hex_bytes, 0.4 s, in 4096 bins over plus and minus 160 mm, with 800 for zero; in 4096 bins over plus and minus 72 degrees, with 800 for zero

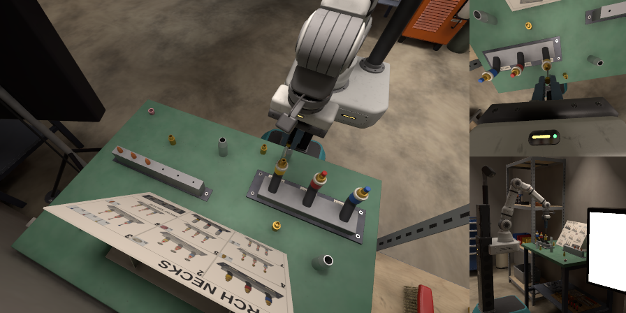R 127 388 286, 0 100 1, -88 -1 48, 10. Base. Camera 609, 1 84 54, 100 -1 0

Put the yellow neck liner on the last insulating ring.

7FB7F58167FB8097F8FEE800800800
